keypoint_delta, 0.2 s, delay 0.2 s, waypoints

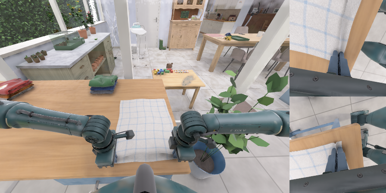R 129 469 194, -6 100 0, 1 0 -100, 2. L -124 469 177, 5 100 0, 8 0 -100, 2. Base. Head 0 39. Camera 1303, 0 63 78, 100 0 0

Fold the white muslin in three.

R501479508498499497498499506 L499479508501500505502500496 B500500500 E500500
